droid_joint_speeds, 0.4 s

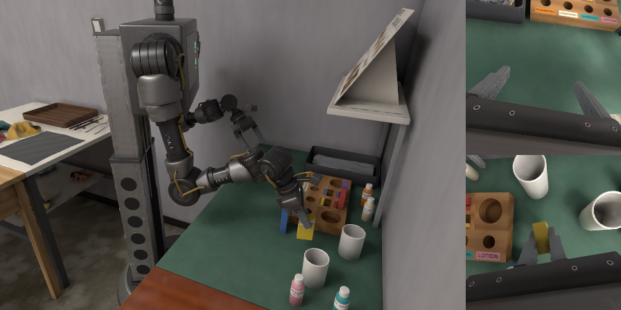R joints 6 2 10 116 36 -93 -36, 497 -386 103, 49 -8 -87, -16 -99 0, 18. L joints -13 3 -35 136 39 -81 -40, 374 88 123, 55 -35 -75, -53 -85 0, 110. Torso joints 797. Base. Camera 287 -1082 668, -1 89 -45, 100 1 1

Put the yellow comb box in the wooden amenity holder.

[0.25, -0.31, 0.30, -0.16, -0.18, -0.10, -0.70, 0.87, 0.00, 0.00, 0.00, 0.00, 0.02, 0.00, -0.01, 0.00, 0.000, 0.000, 0.000, 0.000]
